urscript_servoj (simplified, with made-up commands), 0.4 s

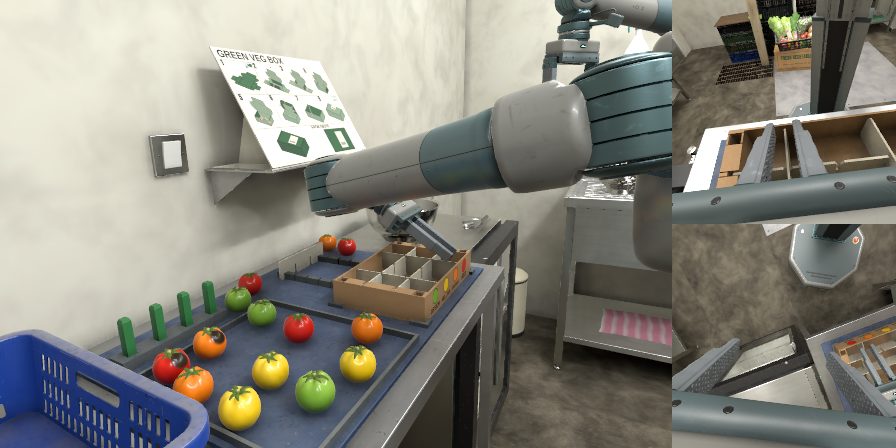R joints 123 49 -93 113 -61 102 -114, 490 -256 380, 0 0 -100, 0 100 0, 128. L joints 76 23 -89 68 -47 96 -105, 545 54 84, -70 -43 -57, -52 85 0, 26. Torso joints 774. Base. Camera -189 709 405, 87 -43 -24, -46 -89 -5
right: servoj([2.1551, 0.8558, -1.6223, 1.9646, -1.0631, 1.7777, -1.9883])
right: rq_move(0)
left: servoj([1.3238, 0.4040, -1.5451, 1.1796, -0.8192, 1.6729, -1.8331])
left: rq_move(203)
set_torso([0.774])
set_base([0.000, 0.000, 0.0000])

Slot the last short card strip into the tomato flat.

right: servoj([2.1549, 0.8548, -1.6224, 1.9640, -1.0634, 1.7776, -1.9882])
left: servoj([1.3095, 0.4946, -1.4696, 1.0967, -0.7196, 1.6066, -1.7424])
set_base([0.000, 0.000, -0.0001])
